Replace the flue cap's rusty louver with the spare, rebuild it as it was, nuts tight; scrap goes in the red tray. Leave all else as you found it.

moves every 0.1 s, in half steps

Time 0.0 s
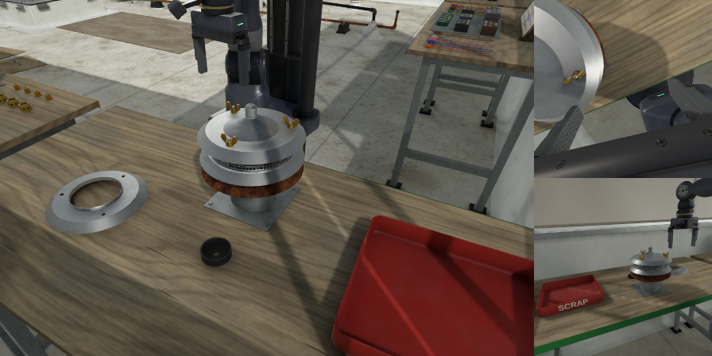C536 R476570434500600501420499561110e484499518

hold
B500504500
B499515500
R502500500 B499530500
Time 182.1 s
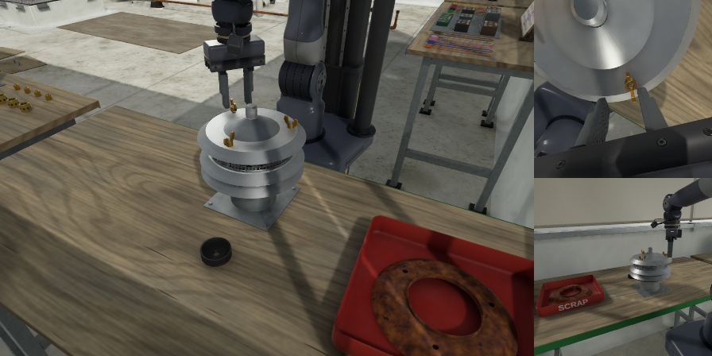C536 R485580425500600501409500459038e526499495

R539500503500484500500
R539500482500484500500
R526500465500484498500
R510498457500484498500
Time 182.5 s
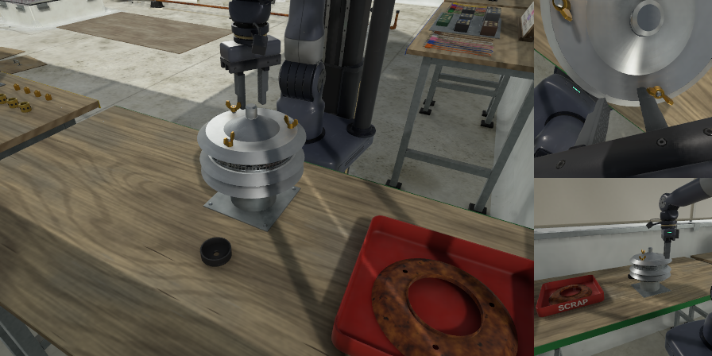C536 R492580422500600500414500449038e527500496

R487500462500484500500
R467500474500482500500
R455500496500482500500
R452500517500484500500
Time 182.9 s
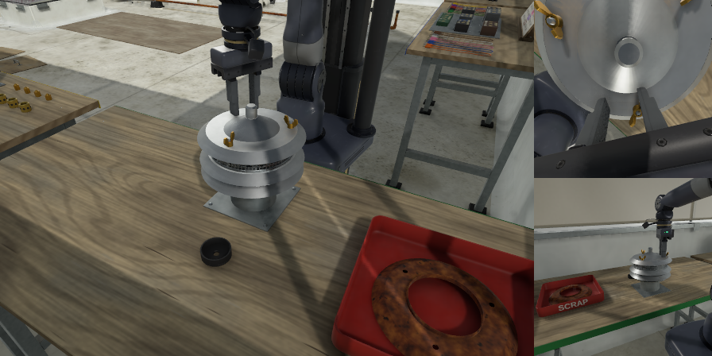C536 R487580417501600501421501438038e524499490

R462500538498484500500
R478500547498484500500
R500498545500486500500
R519498537502484502500
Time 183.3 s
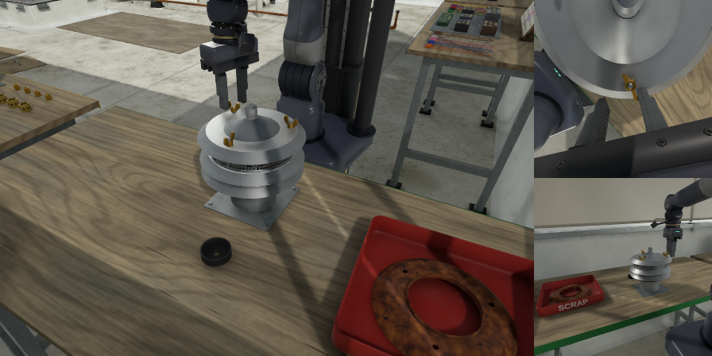C536 R482580425501600500429501429038e526499494

R536500520502484502500
R545500500500484500500
R539500478500484500500
R524500463500484498500
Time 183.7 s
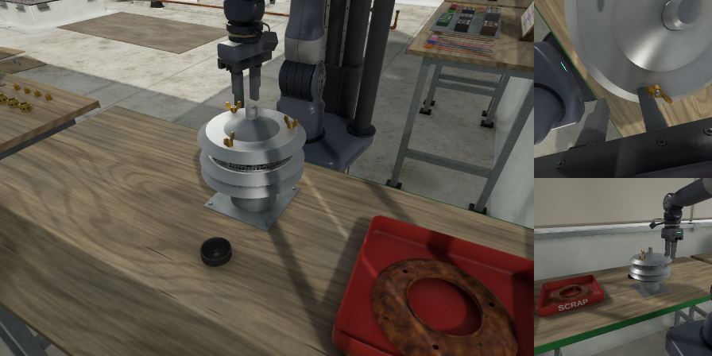C536 R490580425500600501438500421038e528500498

R500500459500484498500
R479500463500484500500
R462500481500484500500
R451500499500484500500
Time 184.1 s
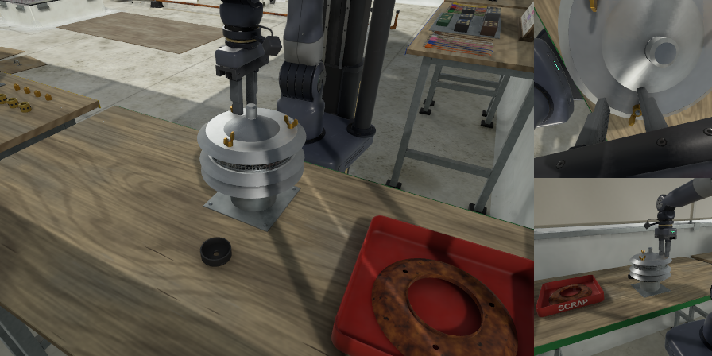C536 R487581418500600501448501415038e524499491

R453498521498484500500
R462498536498484500500
R486500543500484500500
R506500544500484500500
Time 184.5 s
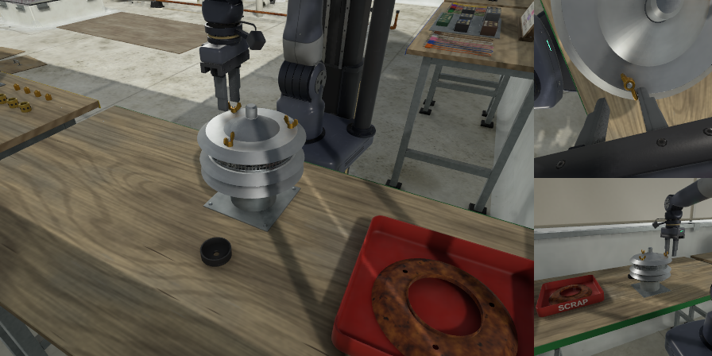C536 R480580424501600500459501409038e525499493

R526500532500484502500
R541500515502484502500
R545500491502484500500
R536500475500484498500
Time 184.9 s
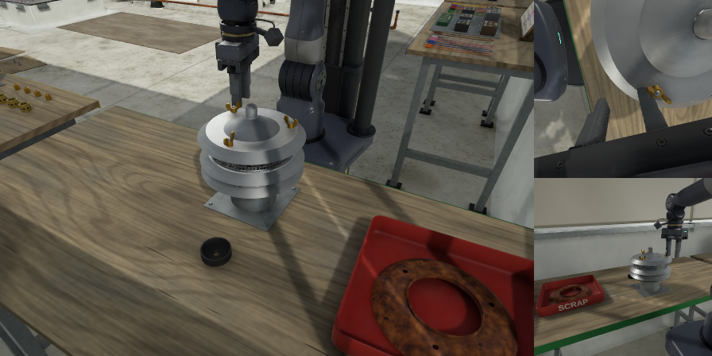C536 R487580427500600501470501405038e528500498

R516500464500484498500
R495500460500484500500
R471498467500484500500
R454498480500484500500
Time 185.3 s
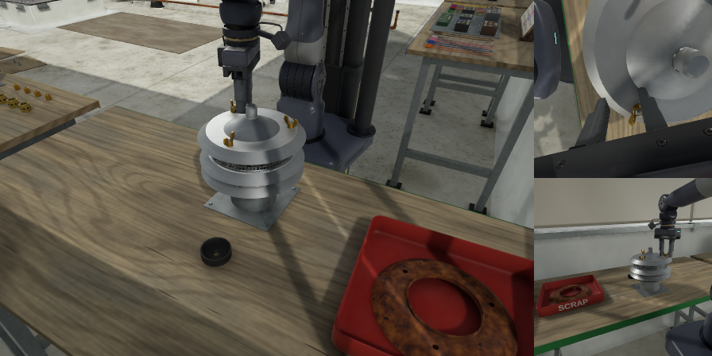C536 R487580420500600501482501402038e525499492

R447500502498484500500
R451500521498484500500
R470500536500484500500
R492500542500484500500
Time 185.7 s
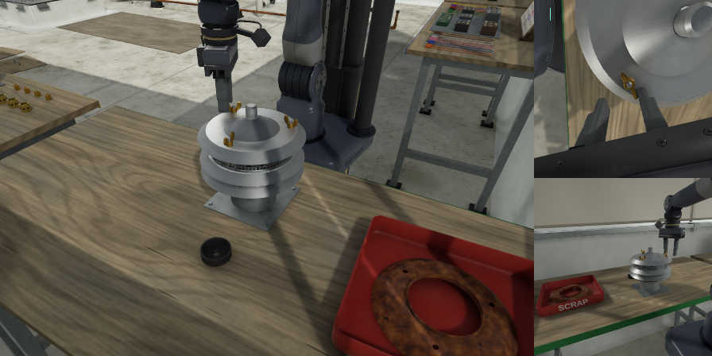C536 R478581423501600500494501400038e524499490

R515500538500484500500
R534500530500484500500
R545500510500484500500
R543498490502484500500
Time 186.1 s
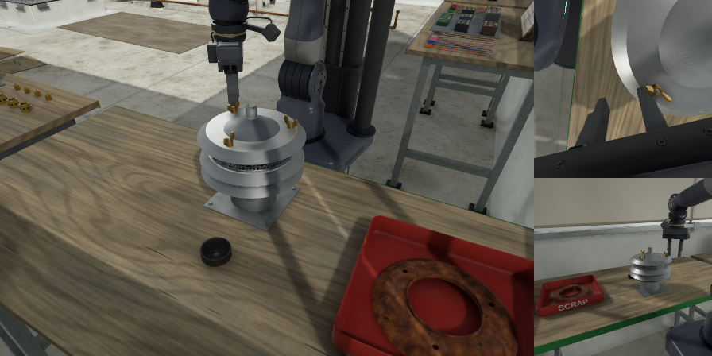C536 R483581428501600500506500400038e528500497

R529498470502484500500
R509500462500484500500
R481500465500484498500
R460500473500484498500
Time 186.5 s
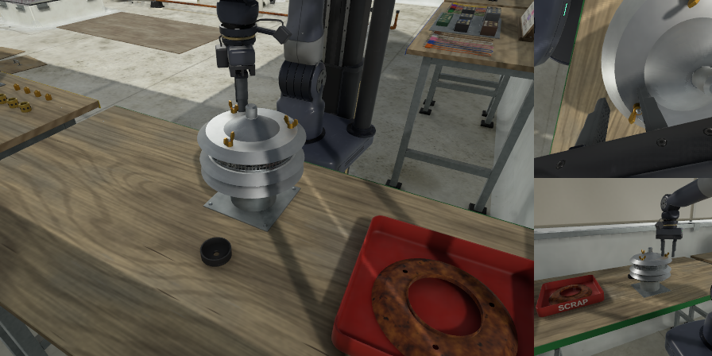C536 R486580422501600501518501402038e525499493

R463500487500490500500
R481500497498498500484
R501502494498500500500
R512504488
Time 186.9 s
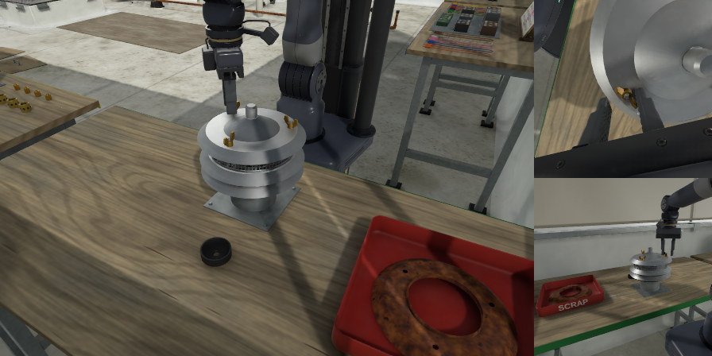C536 R481581419501600500522500402028e523500489

R511504492
hold
hold
R500500500500500500478
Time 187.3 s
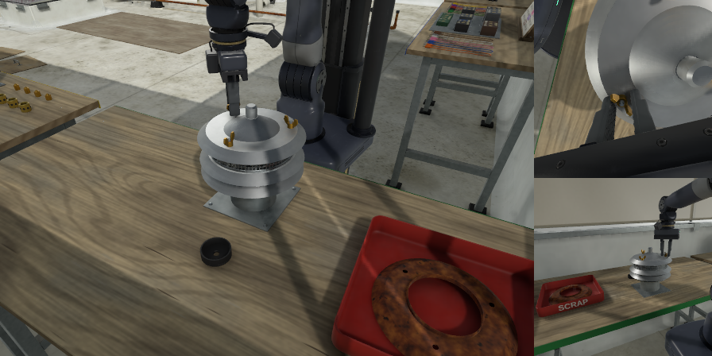C536 R483581418501600501522500402022e523500489

hold
hold
hold
hold
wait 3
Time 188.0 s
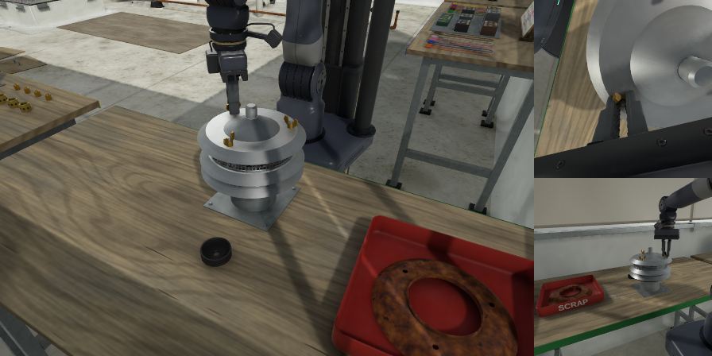C536 R483582418501600501522501402011e523500489

R500498498500542500500
R500498498500584500500
R500498498500602500500
R500498498500604500500
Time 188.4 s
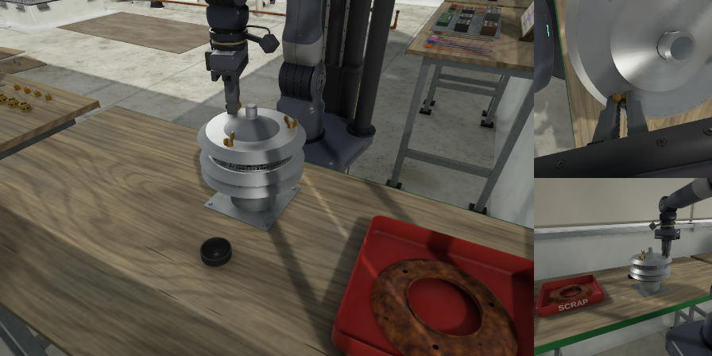C536 R483582418501600501474501403011e523500489

R500498498500604500500
R500498498500606500500
R500498498500606500500
R500498498500604500500
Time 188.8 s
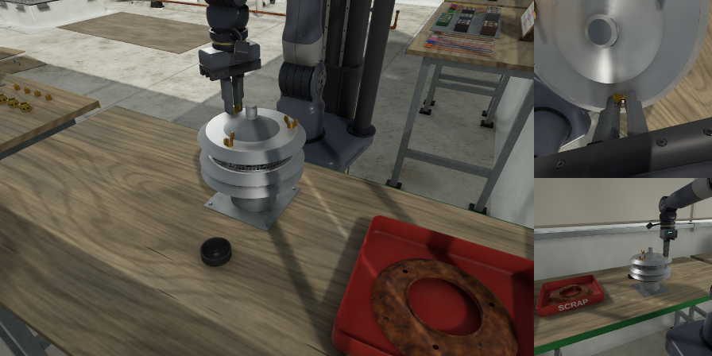C536 R483582418501600501415501448011e523500489

R500498498500606500500
R500498498500604500500
R500498498500608500500
R500498498500608500500
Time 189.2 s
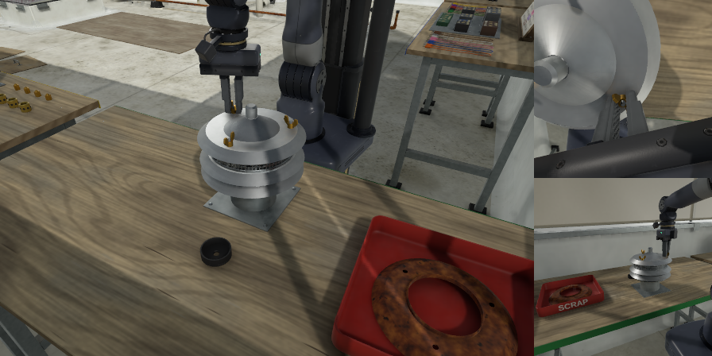C536 R483582418501600501402500520012e523500489

R500498498500608500500
R500498498500610500500
R500498498500610500500
R500498500500608500500
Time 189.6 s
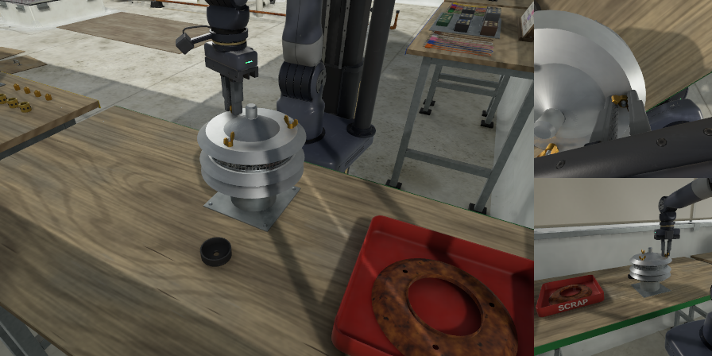C536 R482582418500600501442499581016e523500488

R500498500498588500500
R502498500498566500500
R502498500500540498500
R502498502500520498500
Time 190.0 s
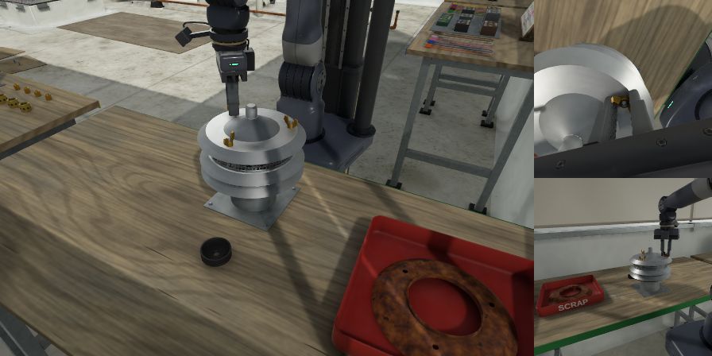C536 R482582418500600501481499598019e523500488

hold
hold
R502498500500510500515
hold
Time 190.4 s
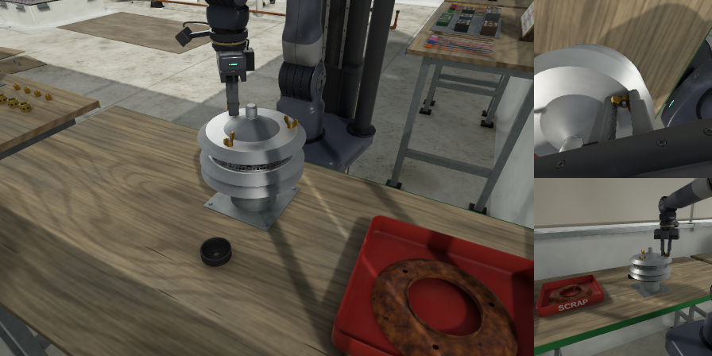C536 R482582418500600501482499598020e523500488

hold
hold
hold
hold
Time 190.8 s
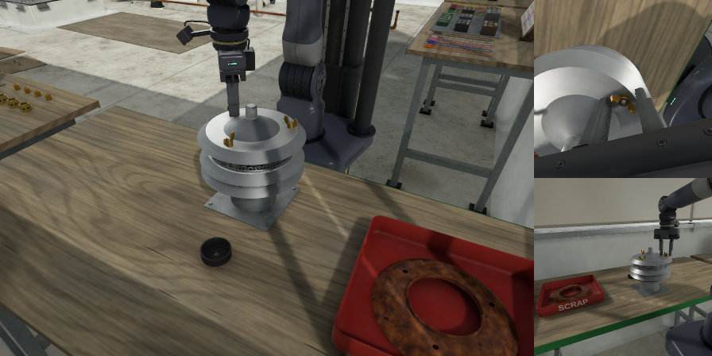C536 R483581418500600501486499599033e523500489

R500492500
R500476500
R503450506500496500500
R508422511500490500500
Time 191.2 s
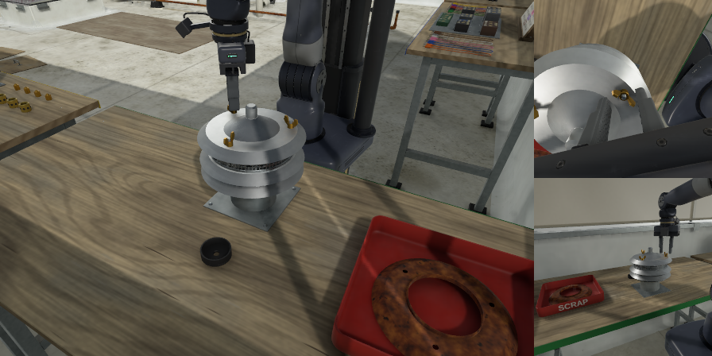C536 R483576418500600501485499599034e524499490

R524410528500472498500
R544416553500446498500
R562434572500426500540
R570452580500414500540
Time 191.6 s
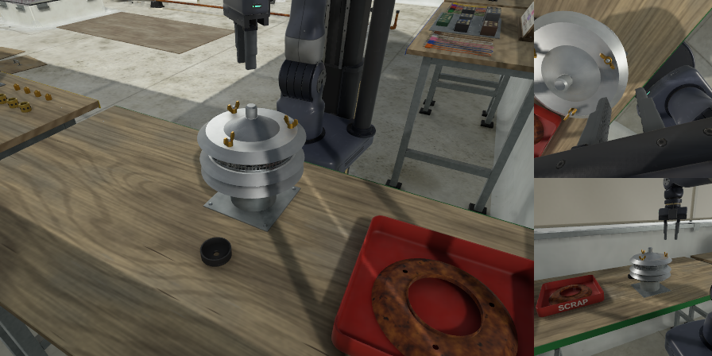C536 R491558428500600500451500587038e530500503

R572468582500412500540
R568480579500416500540
R555488563502432500540
R537494544502452500540
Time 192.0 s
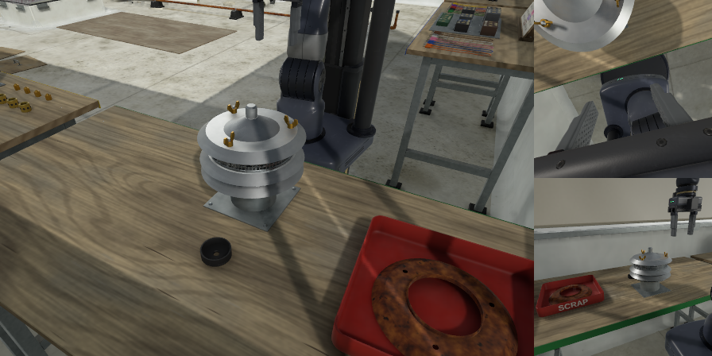C536 R506553444499600500411499545074e536505522

R519498523502474498536
hold
hold
R500500500
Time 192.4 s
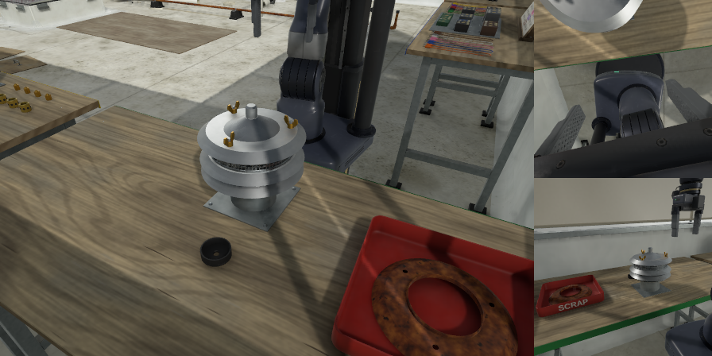C536 R508553447500600500406500534110e537506525

R500500500500500500500
hold
hold
hold
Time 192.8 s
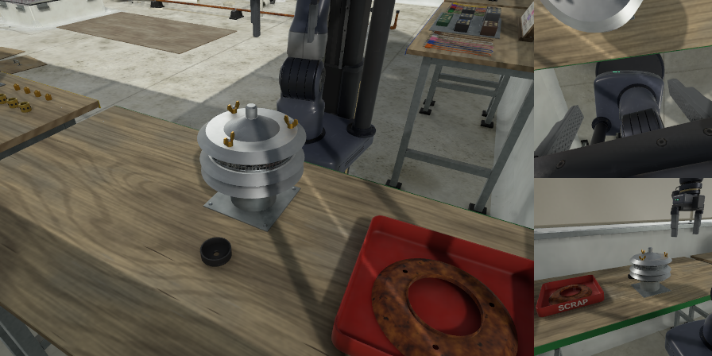C536 R508553447500600500406500534110e537506525

hold
hold
hold
hold
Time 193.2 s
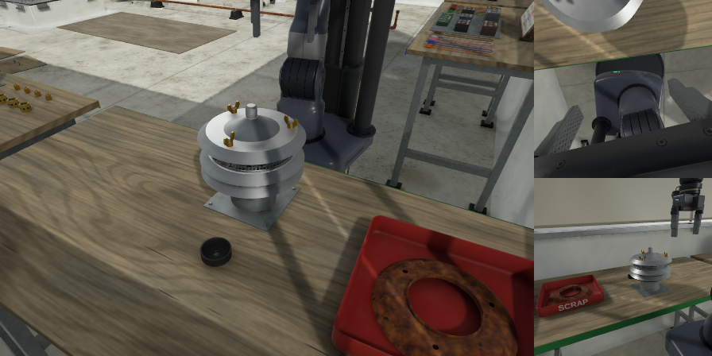C536 R508553447500600500406500534110e537506525

done
